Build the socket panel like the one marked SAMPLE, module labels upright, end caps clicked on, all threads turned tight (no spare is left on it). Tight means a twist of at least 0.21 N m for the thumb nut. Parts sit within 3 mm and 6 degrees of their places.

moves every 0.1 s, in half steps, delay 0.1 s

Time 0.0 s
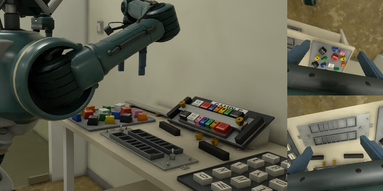C511 R490543552500600499438501579110e511499481 L400529601500600500439500579110e334489567

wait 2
R504500505502498499500
R507502510508496497500
R515504516511496494500
R521502521514492492500e504496492
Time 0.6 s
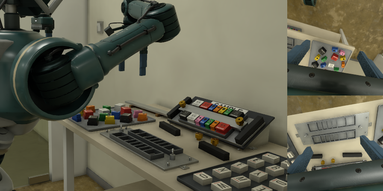C511 R491543554502600504437499577110e511500481 L400529601500600500439500579110e334489567

R527502529520490490500e504492489
R531500534525486486500e506492485
R537496539527482482500e509496483
R541492544529478478500e509494483
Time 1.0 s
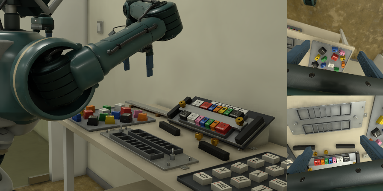C511 R498544561511597520429493570110e513498478 L400529601500600500439500579110e334489567

R545488549532476476500e510494480
R549482551535472471500e512494476
R550474552537466467500e514494472
R547464552537460462500e514492472
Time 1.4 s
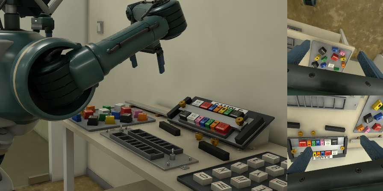C511 R508540572522586546415494552110e515497474 L400529601500600500439500579110e334489567

R540458550537458457500e513492470
R535448546539456453500e515494466
R530436540540454450500e515494461
R526422531542456450500e517494457
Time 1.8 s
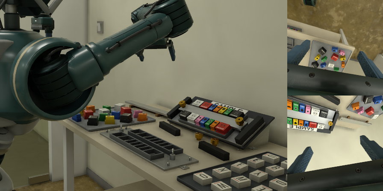C511 R515530581527561574404514523110e518496467 L400529601500600500439500579110e334489567

R520410520546458452500e520498450
R514400505552460456500e522500443
R503396488550460460500e521504439
R490402470547458462500e520506434
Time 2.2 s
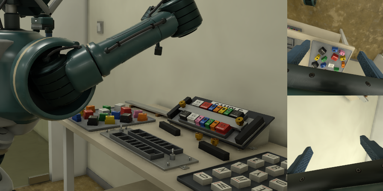C511 R518510583516524596409540505110e522495456 L400529601500600500439500579110e334489567

R478418454539454463500e519510433
R464440439530452460500e518512431
R456464428523450457500e514514432
R450492418513450455500e511516432
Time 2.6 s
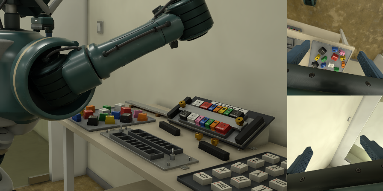C511 R512497571485501599425565488110e525497442 L400529601500600500439500579110e334489567

R451522409502450456500e508518431
R458548401491452454500e505518434
R469570396482456453500e502520433
R481588392476460453500e499520436
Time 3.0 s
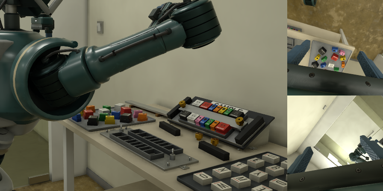C511 R503505551455515588458583465110e526501427 L400529601500600500439500579110e334489567

R494602389469466453500e497520440
R510610387463472455500e495522444
R526612385457478457500e493522445
R539610383456484458500e490522447
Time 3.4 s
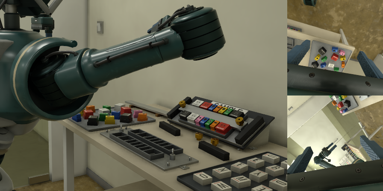C511 R504527527448550570495579439110e525506414 L400529601500600500439500579110e334489567

R549604382454490459500e488520451
R557596384451494462500e489522456
R561582386453500465500e489524458
R564572389455504467500e488522461
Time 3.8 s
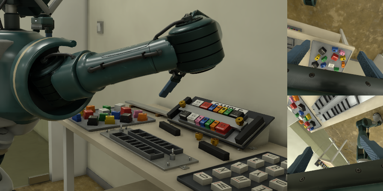C511 R515546503463581546517554418110e523511404 L400529601500600500439500579110e334489567

R562560393457506470500e487518467
R557548399459508473500e487516470
R553538407463510475500e488514474
R547528416467512477500e489514476
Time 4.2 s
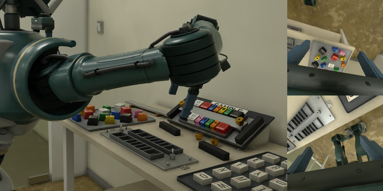C511 R527557482483596522520525405110e520515397 L400529601500600500439500579110e334489567

R542520426471512479500
R533516437475512484500
R526510448480510487500
R519506458484508489500
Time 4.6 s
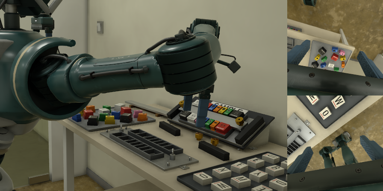C511 R535560468496600505514506401110e518517393 L400529601500600500439500579110e334489567

R513504470490504493500
R508504484495502496500
R505502494
hold
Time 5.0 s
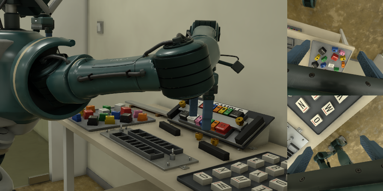C511 R537561464500600501512501401110e517518392 L400529601500600500439500579110e334489567

hold
hold
B501501497
B504505486
B509511470
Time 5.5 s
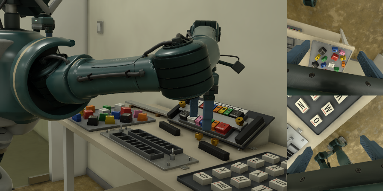C511 R536561463500600501511501401110e516518391 L401529602500600500440500580110e336489569

B514518454
R500500503497500500500 B519522441
B522525432
B523526428
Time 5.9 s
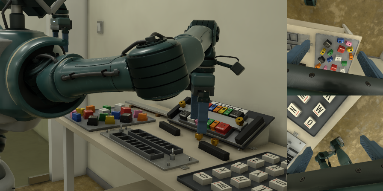C511 R534561454500600500495500400110e503518387 L422529613500600500453500588110e352488591

B522526428
B521524434
B518521443
B514516456
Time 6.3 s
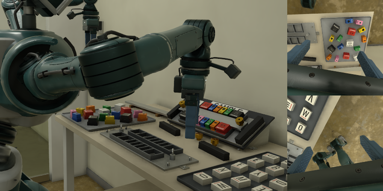C511 R529561444500600500476500403110e485518384 L450529622500600500471500596110e377488613

B508510472
hold
hold
hold
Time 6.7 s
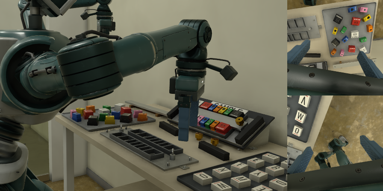C511 R527561442500600500471500404110e481518384 L457529623500600500475500597110e384488618

hold
hold
E503500
E521502
E552506
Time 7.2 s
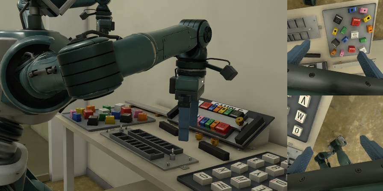C511 R527561442500600500471500404110e481518384 L457529623500600500475500597110e383489618

E584510
E603512
E600511
E577509
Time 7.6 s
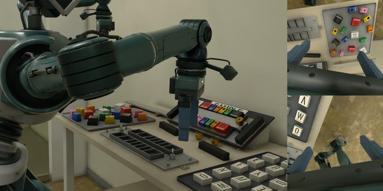C511 R527561442500600500471500404110e481518384 L457529623500600500475500597110e383489618

hold
hold
hold
hold
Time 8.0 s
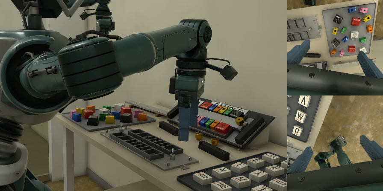C511 R527561442500600500471500404110e481518384 L457529623500600500475500597110e383489618

hold
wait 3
L504500500501500497500
L511498499501500495500
L519496496503498489500
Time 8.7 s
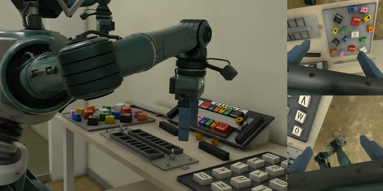C511 R527561442500600500471500404110e481518384 L458529623502600501475500597110e383489618

L527494494503498482500
L535490494505498476500
L542486490505496472500
L551482485504496468500
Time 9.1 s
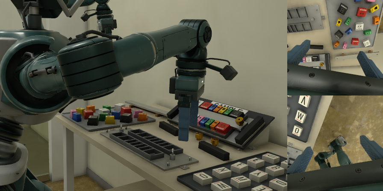C511 R527561442500600500471500404110e481518384 L465527621517598504473501596110e382490619

L556474482503496461500
L563466478503498457500
L565456472503498452500
L567446468501500446500
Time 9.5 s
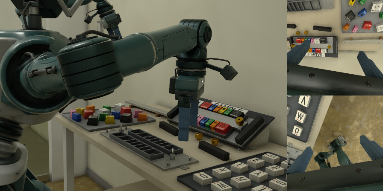C511 R527561442500600500471500404110e481518384 L477521617545589507472506596110e381493620

L565438469501502442500
L564436475502504443500
L562440488505506444500
L560448507513508446500e495532515
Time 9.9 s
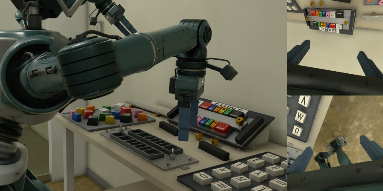C511 R527561442500600500471500404110e481518384 L491508612577564507479514597110e380499623

L556464530524510449500e495530512
L555480547533510453500e497530511
L550494547539512459500e501532513
L544504537545516463500e502532512
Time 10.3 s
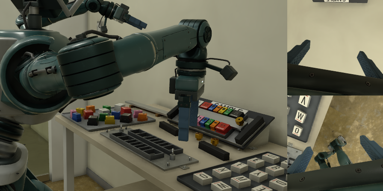C511 R527561442500600500471500404110e481518384 L502503620594533511489498599110e380506625

L539510519549520465500e502530512
L531516498552526466500
L524514477556532465500
L516504459562536464500
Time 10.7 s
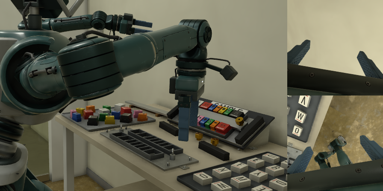C511 R527561442500600500471500404110e481518384 L509505620600506500502463593110e380512628

L504488442569538460500
L491472432576538456500
L478464425583538452500e502522508
L466472420590538451500e507524508
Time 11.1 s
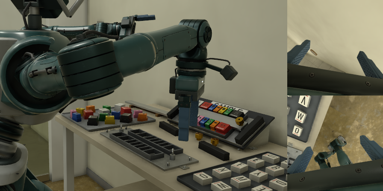C511 R527561442500600500471500404110e481518384 L508500607594484471505419558110e381517630

L460490417593538454500e507522508
L454514420593538456500e510516506
L451538427590540460500e508518507
L451560438590540464500e508518507
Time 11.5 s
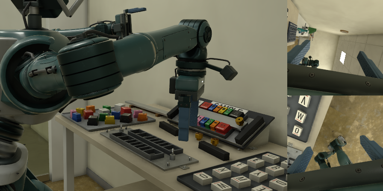C511 R527561442500600500471500404110e481518384 L498502591576488437483402497110e383521631

L452578452589540470500e513514506
L452592468586542474500e511516507
L453602486583542480500e511516507
L455606505581540484500e510512506
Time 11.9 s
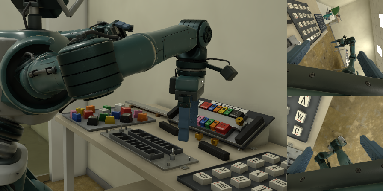C511 R527561442500600500471500404110e481518384 L489520583556521420457425450110e385524633

L457606522577538490500e510510506
L459600537575536494500e510512506
L463594551571534499500e510510506
L464586562568532502500e512506505
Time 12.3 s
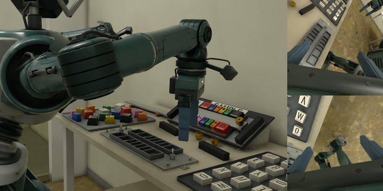C511 R527561442500600500471500404110e481518384 L480541590538560430438461432110e387526633

L466576570564530507500e513506506
L467564574559526510500e513510506
L468552576553522511500e509508504
L469542575548520512500e509506504
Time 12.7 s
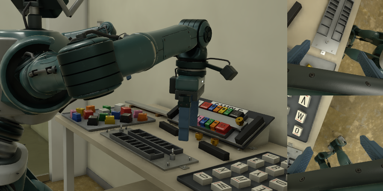C511 R527561442500600500471500404110e481518384 L473555605523587456426486434110e389528634

L472532571545518514500e509504504
L472522569540514514500e511504503
L476516562534512515500
L476510555529510514500
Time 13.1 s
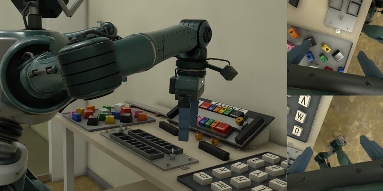C511 R527561442500600500471500404110e481518384 L468561619510598481420497440110e391528635

L480506546526508513500
L482502538522504510500
L486500531517504509500
L489500525513504506500
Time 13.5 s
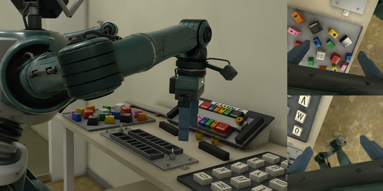C511 R527561442500600500471500404110e481518384 L464561628502600496418499443110e391528635

L493500516509502504500
L497500506
hold
hold
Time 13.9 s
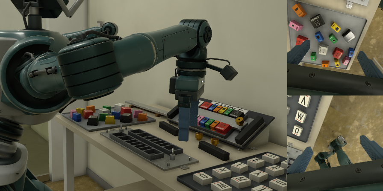C511 R527561442500600500471500404110e481518384 L463561630500600500417500444110e392528635

L504508519500482500495
L507518540500460500484
L510532566500434500500
L513542587503414501486
